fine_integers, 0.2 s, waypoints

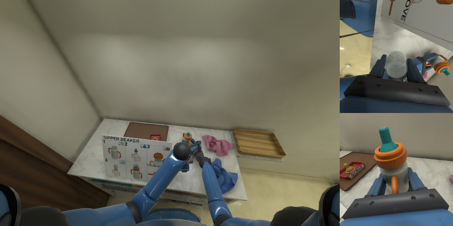R 592 -132 51, 88 38 -29, 39 -92 0, 57. L 366 -80 168, 12 -13 -98, 99 1 12, 54. Base. Camera 110 0 858, 69 0 -72, 0 -100 0
59224,-13175,5143,-22951,-4673,-17096,5697,36625,-8000,16837,20924,21033,-82,5351,0,0,0

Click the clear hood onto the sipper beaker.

59268,-13191,5105,-22954,-4666,-17080,4748,41336,-9054,19117,20966,20513,160,4370,-6,-10,-6
